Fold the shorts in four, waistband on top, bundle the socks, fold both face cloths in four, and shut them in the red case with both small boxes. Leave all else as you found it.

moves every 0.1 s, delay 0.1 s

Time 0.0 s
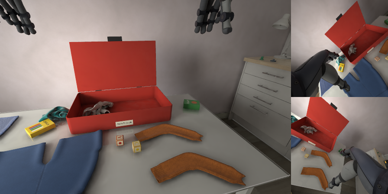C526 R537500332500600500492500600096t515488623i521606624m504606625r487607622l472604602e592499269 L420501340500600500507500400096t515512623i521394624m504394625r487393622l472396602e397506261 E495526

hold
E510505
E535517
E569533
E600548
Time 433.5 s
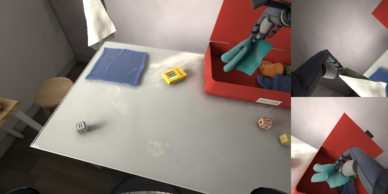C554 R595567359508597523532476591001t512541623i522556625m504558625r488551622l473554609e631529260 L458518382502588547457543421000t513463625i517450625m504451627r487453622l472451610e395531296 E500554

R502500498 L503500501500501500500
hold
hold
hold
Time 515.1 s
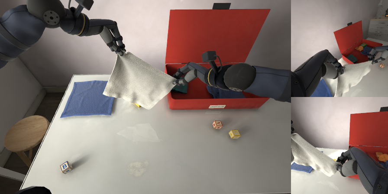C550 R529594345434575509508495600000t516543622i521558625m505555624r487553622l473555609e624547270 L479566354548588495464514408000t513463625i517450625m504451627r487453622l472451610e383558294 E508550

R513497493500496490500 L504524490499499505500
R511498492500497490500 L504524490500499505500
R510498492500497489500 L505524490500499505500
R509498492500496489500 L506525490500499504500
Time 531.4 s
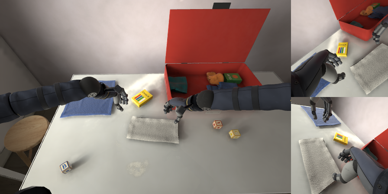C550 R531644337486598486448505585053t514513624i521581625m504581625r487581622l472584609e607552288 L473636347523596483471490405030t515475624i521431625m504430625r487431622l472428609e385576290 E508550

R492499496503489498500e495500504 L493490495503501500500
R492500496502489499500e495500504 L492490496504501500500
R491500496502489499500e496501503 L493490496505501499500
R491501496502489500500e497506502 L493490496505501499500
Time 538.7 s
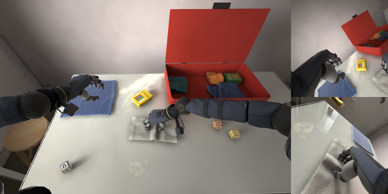C550 R512662329497600500401497511037t515523624i521574626m504575625r487572622l472573609e596577291 L452604339531587537470546417030t515475624i521431625m504430625r487431622l472428609e364555257 E508550

Rt502518494i500489497m500493499r500497500l500497500
Rt501508498i500493499m500495500r500496500l500496500
R501504499t500503500i500495499r500496500l500496500
Rt500499501i500497500r500496500l500496500
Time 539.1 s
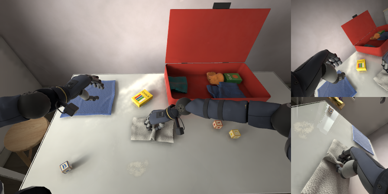C550 R512663329497600500401497511011t517542619i521566624m504569624r487569622l472571609e596578291 L452604339531587537470546417030t515475624i521431625m504430625r487431622l472428609e364555257 E508550

R501505499t499497502i500498500m500498500l500497500
Rt499495502i500499500r500497500
R502505499m500499501l500498500
hold
Rt500503499i500497500m500498500
Rt501511496i500493498m500496499
Rt502516494i499490498m500495499r500499500
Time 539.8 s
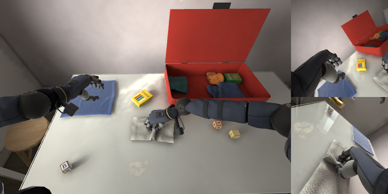C550 R512663329497600501401497511012t516538622i521564624m504566624r487563622l473565609e596578291 L452604339531587537470546417030t515475624i521431625m504430625r487431622l472428609e364555257 E508550

Rm500495499l500499500
Rr500499500
Rt501515494i500490497m500494499r500498500l500498500
Ri500489497
hold
Rr500499500l500499500
R502504500t501515494i500489497m500494499
Rr500499500
R502505500i500488496l500499500
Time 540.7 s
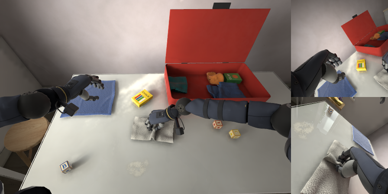C550 R512663329497600501401497510008t516541621i521563625m504564624r487561622l473562609e596578291 L452604339531587537470546417030t515475624i521431625m504430625r487431622l472428609e364555257 E508550

Rt501516493m501494498r500498500
hold
hold
Rm500494498
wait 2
R501500500
R502500499
R501498499
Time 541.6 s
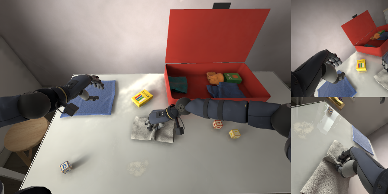C550 R512662329497600500401497511007t516541621i521563625m504563625r487559622l473561609e596578291 L452604339531587537470546417030t515475624i521431625m504430625r487431622l472428609e364555257 E508550

R501493499
R501488500
R500485500
R499483500l500499500
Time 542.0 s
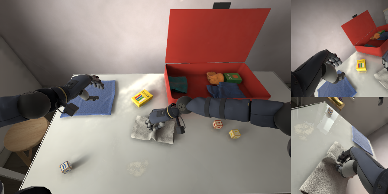C550 R512660329497600500401497511006t516542621i521563625m504563625r487559622l473561609e597575291 L452604339531587537470546417030t515475624i521431625m504430625r487431622l472428609e364555257 E508550

R500481501
R500480500e504485502
R500479500
R500479499
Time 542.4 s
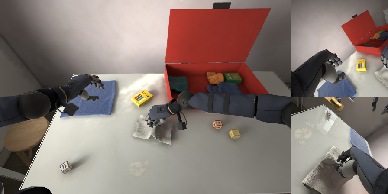C550 R512652329497600500401497511006t516542621i521563625m504563625r487559622l473560609e599570292 L452604339531587537470546417030t515475624i521431625m504430625r487431622l472428609e364555257 E508550

R500480500
R500480500 L500500500
R500480500
R500479500
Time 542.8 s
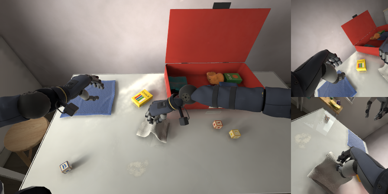C550 R512643329497600500401497511006t516542621i521563625m504563625r487559622l473560609e600565292 L452604339531587537470546417030t515475624i521431625m504430625r487431622l472428609e364555257 E508550

R500480500e502485501
R500480501500502500500
R501481501500504499500
R503481502500505499500
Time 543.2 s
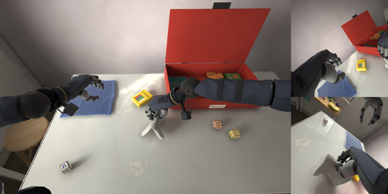C550 R512634329497600500401497512006t516542621i521563625m504563625r487559622l473560609e602559292 L452604339531587537470546417030t515475624i521431625m504430625r487431622l472428609e364555257 E508550

R504480503499505499500
R504482504499505500500t502515494
R504485504500504500500
R504488503500503500500
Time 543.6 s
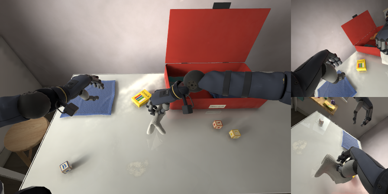C550 R513627330499600500402499518006t516542621i522563625m504564625r487559622l473560609e604553291 L452604339531587537470546417030t515475624i521431625m504430625r487431622l472428609e364555257 E508550

R504490502500502499500m500493498
R503492502500502499500
R502494501i499488496
R501497500500501500500r500499500
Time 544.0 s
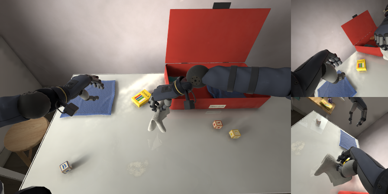C550 R515622331499600500403499523005t516543621i522563625m504563625r487559622l473560609e605550290 L452604339531587537470546417030t515475624i521431625m504430625r487431622l472428609e364555257 E508550

hold
Ri499487496
hold
Rt502515494m501493497
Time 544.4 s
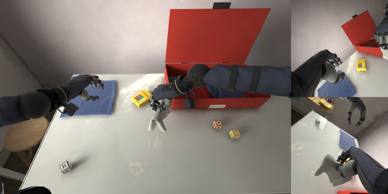C550 R515621331499600500403499524005t516543621i521563625m504563625r487558622l473560609e605550290 L452604339531587537470546417030t515475624i521431625m504430625r487431622l472428609e364555257 E508550

hold
Rl500499500
R500500500t502516493m500492497
hold
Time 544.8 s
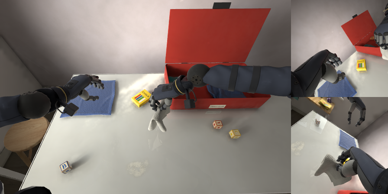C550 R515621331499600500403499524005t516543621i521563625m504563625r487558622l473560609e605550290 L452604339531587537470546417030t515475624i521431625m504430625r487431622l472428609e364555257 E508550

hold
R500500500
hold
hold
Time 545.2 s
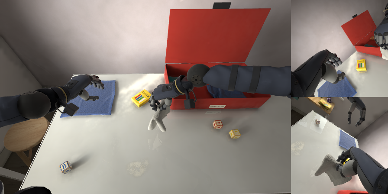C550 R515621331499600500403499524005t516543621i521563625m504563625r487558622l473559609e605550290 L452604339531587537470546417030t515475624i521431625m504430625r487431622l472428609e364555257 E508550

hold
hold
hold
hold
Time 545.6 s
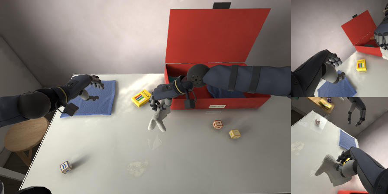C550 R515621331499600500403499524005t516543621i521563625m504563625r487558622l473559609e605550290 L452604339531587537470546417030t515475624i521431625m504430625r487431622l472428609e364555257 E508550

hold
hold
hold
hold
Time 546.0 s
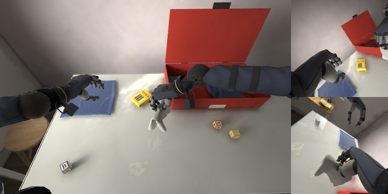C550 R515621331499600500403499524005t516543621i521563625m504563625r487558622l473559609e605550290 L452604339531587537470546417030t515475624i521431625m504430625r487431622l472428609e364555257 E508550

hold
hold
hold
hold
hold
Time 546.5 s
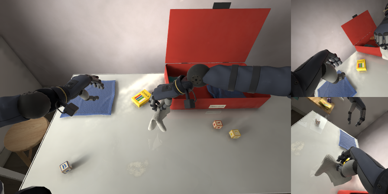C550 R515621331499600500403499524005t516543621i521563625m504563625r487558622l473559609e605550290 L452604339531587537470546417030t515475624i521431625m504430625r487431622l472428609e364555257 E508550

R502497501500501500500
R504495503500503500500
R507492504500505500500e505491496
R509490505500506500500e506489495
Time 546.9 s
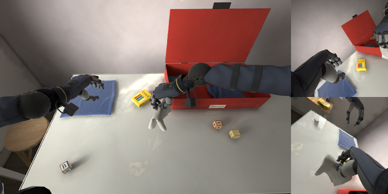C550 R516620332499600500403499525005t516543621i521563625m504563625r487558622l473559609e606549290 L452604339531587537470546417030t515475624i521431625m504430625r487431622l472428609e364555257 E508550

R511486507500507500500e505488495
R513484509500509500500
R516483511500511500500
R518483512501512500500
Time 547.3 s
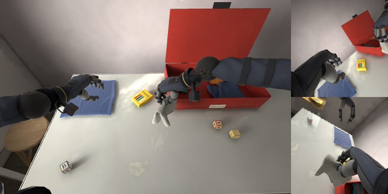C550 R521614335499600500407499538005t516543621i521563625m504563625r487558622l473559609e608544287 L452604339531587537470546417030t515475624i521431625m504430625r487431622l472428609e364555257 E508550

R520484513501513500500
R521485514500513501500r500499500
R522488515500513501500
R522491514500513500500
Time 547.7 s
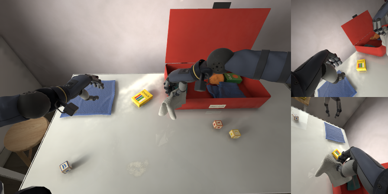C550 R530607341498600501416498554005t516543621i521563625m504563625r487557622l473559609e612540283 L452604339531587537470546417030t515475624i521431625m504430625r487431622l472428609e364555257 E508550

R522493514500513500500e506490492
R522493515500512500500
R524494515501512500500
R524495515501513500500
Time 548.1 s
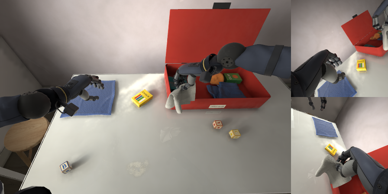C550 R539604348498600501427498569005t516543621i521563625m504563625r487557622l473559609e615537279 L452604339531587537470546417030t515475624i521431625m504430625r487431622l472428609e364555257 E508550

R525495515500513500500
R525495516500513500500
R525496516501513500500i499487496
R525497516501513500500e502495496
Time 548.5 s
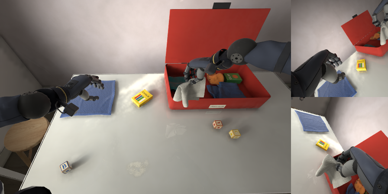C550 R550603354498600502442497582005t516543621i521563625m504563626r487557622l473559609e617536277 L452604339531587537470546417030t515475624i521431625m504430625r487431622l472428609e364555257 E508550

R526497517500513500500
R526498518500513500500
R526499518501512500500
R527500518501512499500
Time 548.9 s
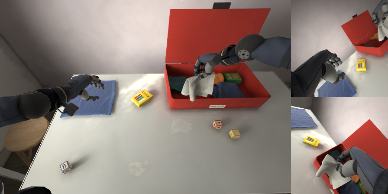C550 R559601361498600503457496590005t516543621i521562625m504563626r487557622l473559609e618535276 L452604339531587537470546417030t515475624i521431625m504430625r487431622l472428609e364555257 E508550

R527500518501513500500
R526500519501513500500
R527500520501513500500e496498504
R527500520501512500500
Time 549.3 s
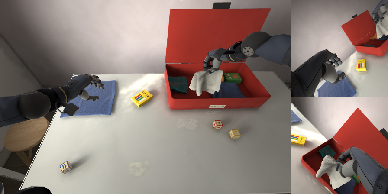C550 R572602370499600505476495597005t516543621i521562625m504563626r487557622l473559609e618536276 L452604339531587537470546417030t515475624i521431625m504430625r487431622l472428609e364555257 E508550

R525499519502511500500
R522500517501510500500
R518500514501509500500
R514500512501507500500
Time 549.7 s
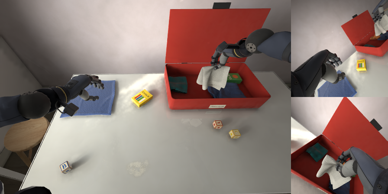C550 R583602378499600506492494599005t516543621i521562625m504563626r487557622l473559609e616536278 L452604339531587537470546417030t515475624i521431625m504430625r487431622l472428609e364555257 E508550

R511499509501505499500
R508499506500504499500
hold
hold
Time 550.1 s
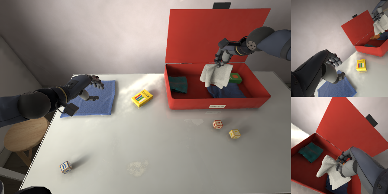C550 R587602381500600507499493600005t516543621i521562625m504563626r487557622l473559609e615537280 L452604339531587537470546417030t515475624i521431625m504430625r487431622l472428609e364555257 E508550

R501500500
hold
R500500500
hold
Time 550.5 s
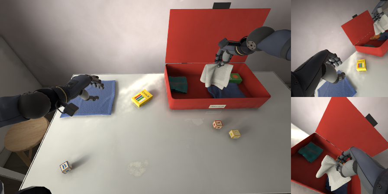C550 R587602381500600507499493600005t516543621i521562625m504563626r487557622l473559609e614537280 L452604339531587537470546417030t515475624i521431625m504430625r487431622l472428609e364555257 E508550

R500500499
R501500499 B500500501
R502499499 L498500499 B500500503
R503499499500501501500 L497500499500499500500 B500500505
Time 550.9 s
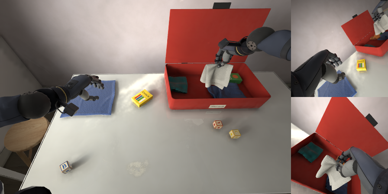C550 R587602381500600507499493600005t516543621i521562625m504563626r487557622l473559609e615537280 L452604339531587537470546417030t515475624i521431625m504430625r487431622l472428609e364555257 E508550

R503499498 L496500498 B500500507
R504500497500501500500 L497500498 B500500509
R505500497 L497500498500499500500 B500500510
R508500496500501500500 L497500499 B500500511
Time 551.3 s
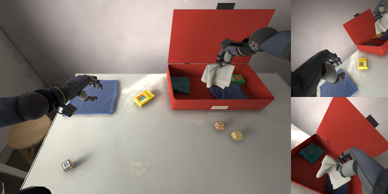C550 R589602380500600507500493600005t516543621i521562625m504563626r487557622l473559609e616537278 L451604339531587538471546416030t515475624i521431625m504430625r487431622l472428609e364554256 E508550

R510500494500502500500 L497500499 B500500512
R512499493500502500500e506496492 L498500499 B500500513
R513499492500502500500 L498500498500499500500 B500500515
R514499491500503500500 L497500499 B500500516
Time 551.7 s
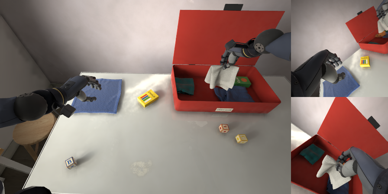C550 R593602378500600507503493600005t516543621i521562625m504563626r487557622l473559609e618537276 L449604338531587538472546416030t515475624i521431625m504430625r487431622l472428609e364553255 E508550

R515501490500503500500 L497500499 B500500517
R517500490500503500500 L498499499 B500500518
R518500489500503500500 L498500498 B500500520
R518499487500504500500 L497500499501499500500 B500500521
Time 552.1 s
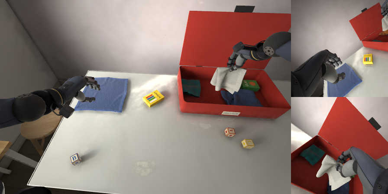C550 R600602373500600507507493600005t516543621i521562625m504563626r487557622l473559609e622537271 L448604338530587538472546416030t515475624i521431625m504430625r487431622l472428609e364552255 E508550

R520499486500504500500 L497500499 B500500521
R521499485500504500500e509497485 B500500522
R522500485500504500500e509498484 L499500499 B500500523
R522500484500504500500 B500500523
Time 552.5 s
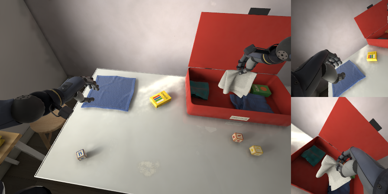C550 R609602368501600507513493599005t516543621i521562625m504563626r487557622l473559609e626536264 L447604337530587539473547416030t515475624i521431625m504430625r487431622l472428609e363552254 E508550

R523500482499504500500 L498499499 B500500523
R523500481500504500500 L499499499500499500500 B500500524
R523500481500505500500 L499500499 B500500525
R523500481500505500500 B500500525
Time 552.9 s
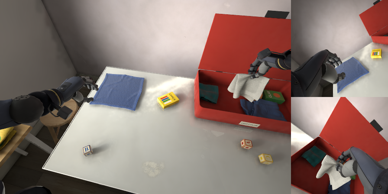C550 R618602360501600507519493598005t516543621i521562625m504563626r487557622l473559609e631538256 L447604337530587539474547416030t515475624i521431625m504430625r487431622l472428609e363551254 E508550

R523499480499505499500 L498500500 B500500526
R523500479499505500500 B500500526
R523500478500505500500 B500500525
R523499477500505500500e507504476 B500500525
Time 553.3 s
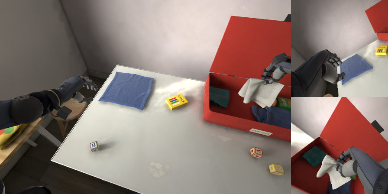C550 R628602351501600506526494596005t516543621i521562625m504563626r487557622l473559609e634540247 L446604337530587539474547416030t515475624i521431625m504430625r487431622l472428609e363551253 E508550

R523499477500505500500e506504476 L501500500 B500500525
R522500477500504500500e506507475 B500500525
R521500477500504500500e505508476 B500500524
R521500477500505500500 B500500523
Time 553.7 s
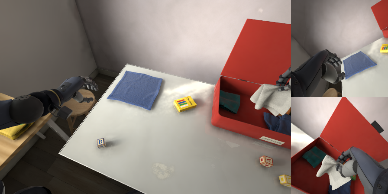C550 R638602342502600507532493594005t516543621i521562625m504563626r487557622l473559609e637543236 L447604337530587539474547416030t515475624i521431625m504430625r487431622l472428609e363551253 E508550

R520500477500505500500 L501500500 B500500523
R519499477500505500500 B500500522
R518499478500504500500 L501500500 B500500522
R517500478499504500500 L502500501 B500500521
